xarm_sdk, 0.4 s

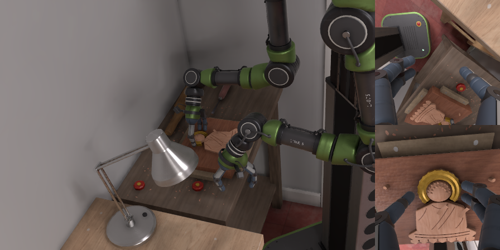R 349 -368 67, -1 -1 -100, -62 -78 1, 79, tips 0 -48 146, 12 47 146, -12 48 147. L 336 27 160, -1 -1 -100, 99 -17 -1, 75, tips 0 47 145, 12 -45 147, -12 -45 146. Base. Camera 631 1034 1275, -14 -77 -63, -94 30 -16
right.set_servo_cartesian([349.5, -367.7, 66.7, 179.5, 0.0, -38.6])
right.set_gripper_position(530)
right.move_thumb(0.0, -47.9, 145.7)
right.move_index(11.5, 47.3, 146.5)
right.move_middle(-11.5, 48.2, 146.6)
left.set_servo_cartesian([336.1, 27.5, 159.7, -179.6, 0.6, 80.3])
left.set_gripper_position(503)
left.move_thumb(0.0, 46.7, 145.2)
left.move_index(11.5, -44.9, 146.7)
left.move_middle(-11.5, -45.1, 146.5)
base.move(0.0, 0.0, 0.0)

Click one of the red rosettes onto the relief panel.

right.set_servo_cartesian([379.5, -307.0, 108.7, 179.3, 0.1, -19.6])
right.set_gripper_position(570)
right.move_thumb(0.0, -51.9, 145.7)
right.move_index(11.5, 50.3, 146.4)
right.move_middle(-11.5, 50.2, 146.6)
left.set_servo_cartesian([335.7, 27.6, 159.9, -179.6, 0.6, 80.3])
left.set_gripper_position(502)
left.move_thumb(0.0, 46.4, 145.2)
left.move_index(11.5, -45.0, 146.6)
left.move_middle(-11.5, -45.6, 145.8)
base.move(0.1, 0.0, 0.0)
